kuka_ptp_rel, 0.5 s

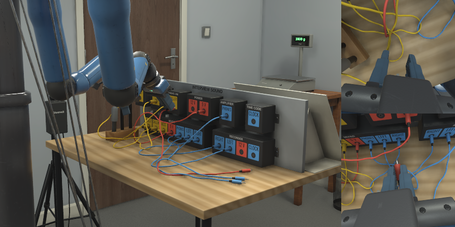R joints -49 19 87 -26 -75 39, 527 162 197, 64 10 -76, 17 -99 1, 10. L joints 30 6 105 13 -102 -55, 464 378 152, 23 -13 -96, -48 -88 0, 34. Torso joints 741. Base. Camera -463 -1266 500, 56 81 -19, 82 -57 0

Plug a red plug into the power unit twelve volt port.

R: PTP_REL {A1 2.75, A2 18.14, A3 -33.39, A4 -3.91, A5 12.42, A6 10.09}
R: GRIP(0.0)
L: PTP_REL {A1 0.00, A2 -0.16, A3 0.32, A4 0.01, A5 -0.09, A6 0.02}
